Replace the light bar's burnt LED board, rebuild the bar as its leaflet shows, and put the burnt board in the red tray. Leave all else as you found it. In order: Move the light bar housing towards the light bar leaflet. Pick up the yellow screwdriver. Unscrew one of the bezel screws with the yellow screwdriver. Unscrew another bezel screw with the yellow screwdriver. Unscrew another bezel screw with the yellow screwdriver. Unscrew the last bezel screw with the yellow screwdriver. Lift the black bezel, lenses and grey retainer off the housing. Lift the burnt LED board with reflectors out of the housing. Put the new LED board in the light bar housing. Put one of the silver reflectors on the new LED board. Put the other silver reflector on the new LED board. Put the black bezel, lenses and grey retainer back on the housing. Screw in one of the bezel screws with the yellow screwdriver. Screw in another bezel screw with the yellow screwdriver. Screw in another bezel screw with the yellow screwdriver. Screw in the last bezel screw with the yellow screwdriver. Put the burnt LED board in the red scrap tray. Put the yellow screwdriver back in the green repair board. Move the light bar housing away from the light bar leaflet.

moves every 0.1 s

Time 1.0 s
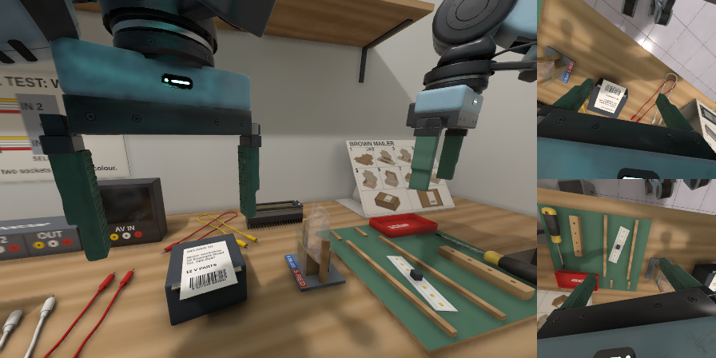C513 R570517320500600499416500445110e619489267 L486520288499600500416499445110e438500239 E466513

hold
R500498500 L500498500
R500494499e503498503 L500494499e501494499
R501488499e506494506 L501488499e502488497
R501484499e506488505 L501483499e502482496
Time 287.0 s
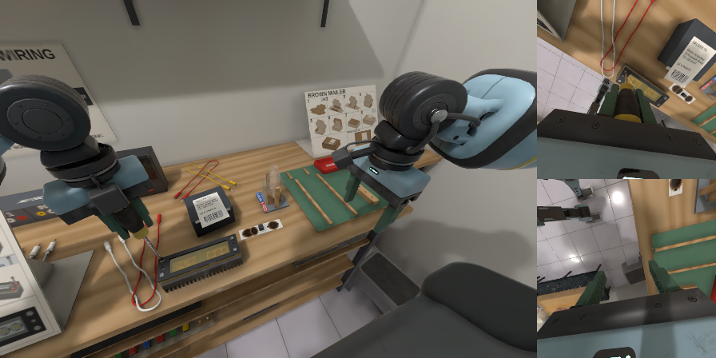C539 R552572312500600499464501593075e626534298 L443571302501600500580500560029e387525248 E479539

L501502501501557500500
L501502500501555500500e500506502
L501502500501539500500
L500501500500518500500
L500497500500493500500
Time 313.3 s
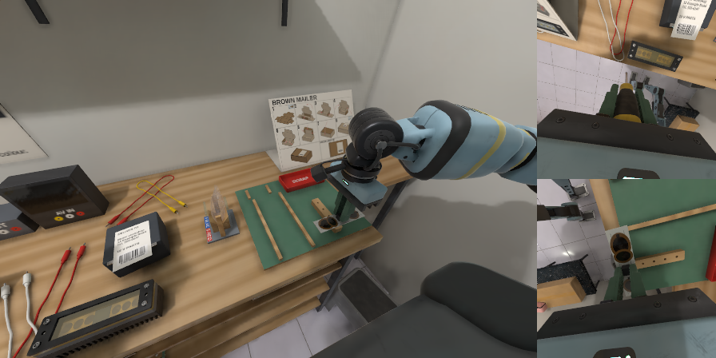C539 R548588323500600499462501593013e622538302 L408555257500600500591500540029e367530197 E479539

hold
hold
R499500508
R496500518
R492500533
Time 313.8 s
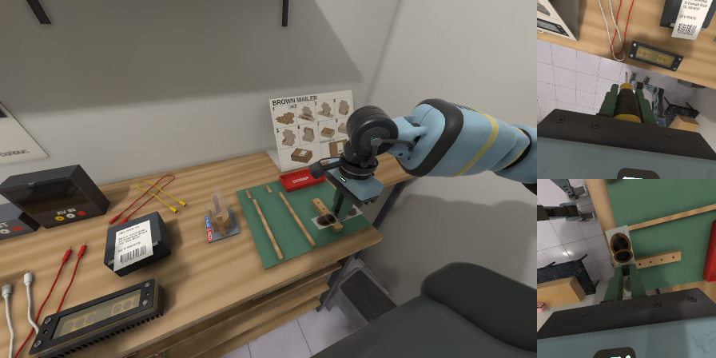C539 R547588326500600499462501593013e621538304 L408555257500600500591500540029e367530198 E479539

R489500546
R487500554
R486500556e471497519
R486500557e467495519
R486499557
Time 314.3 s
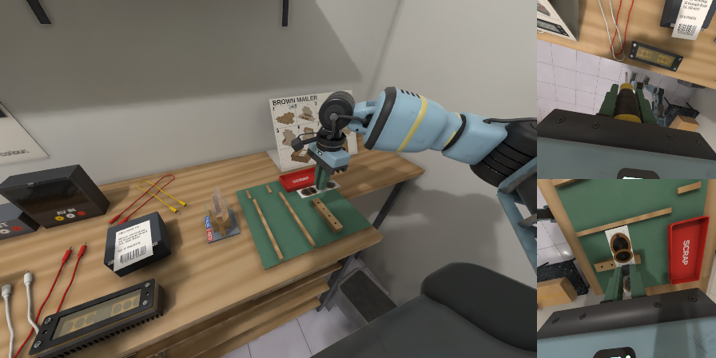C539 R541588354500600499463501593013e606537314 L408555257500600500591500540029e367530198 E479539

R487500556501500501500
R487501554
R489506547
R490512539
R494519527
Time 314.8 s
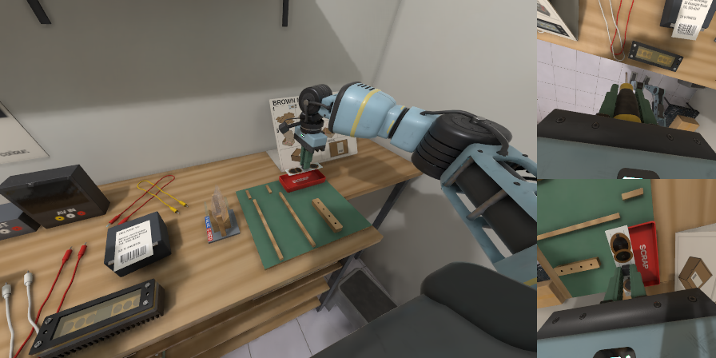C539 R534590381500600499463501593013e585539322 L408555257500600500591500540029e367530198 E479539

R497523516
R499519507
R499512503
hold
hold
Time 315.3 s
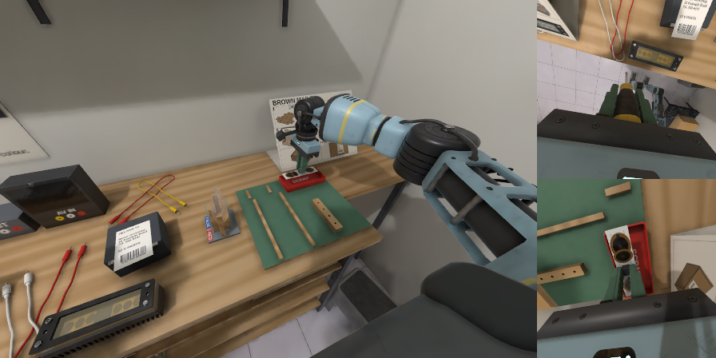C539 R533598385500600500462500593013e580543323 L408555257500600500591500540029e367530198 E479539

hold
hold
R500500500
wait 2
R503502502
R506505504
R509510506
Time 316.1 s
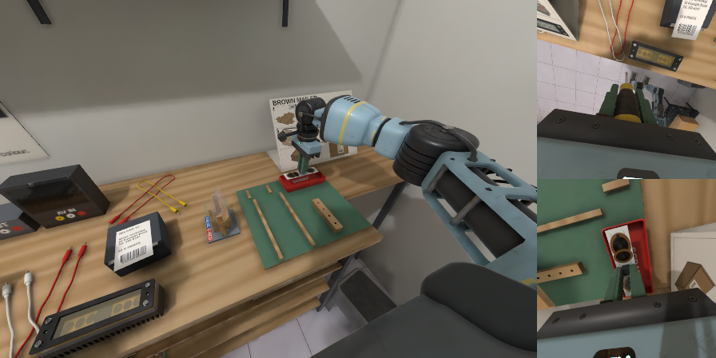C539 R535600387500600500462500593013e580543323 L408555257500600500591500540029e367530198 E479539

R511515507
R509519506
R505520504
R501518502
R500516500
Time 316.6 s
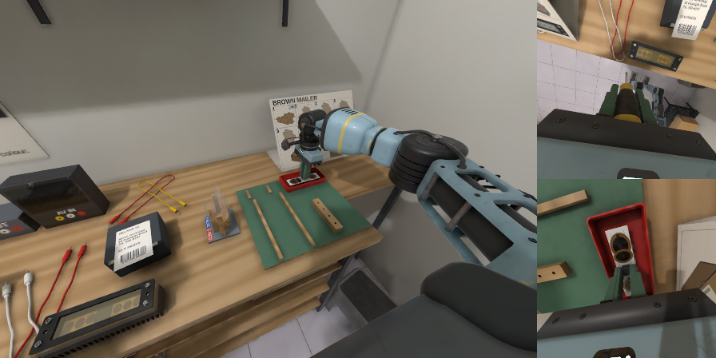C539 R538610389500600500462500593013e579548323 L408555257500600500591500540029e367530198 E479539

R500510499
R500505500
R500502500
hold
hold
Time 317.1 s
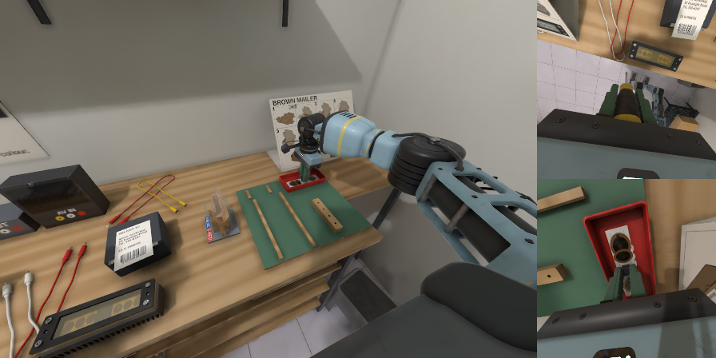C539 R538612389500600500462500593013e579549323 L408555257500600500591500540029e367530198 E479539

R500501500500500501517
hold
hold
hold
R500498500
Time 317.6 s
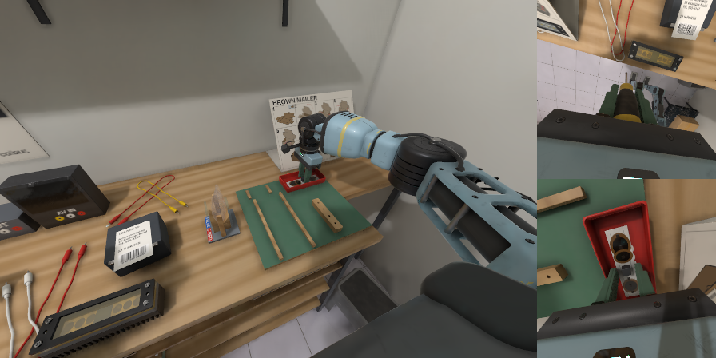C539 R538612389500600500462500593030e579549323 L408555257500600500591500540029e367530198 E479539

R500494500
R500485500
R500474500 L501499501
R499464497 L507499503501500498500
R497459493499500501500 L515498508502500495500
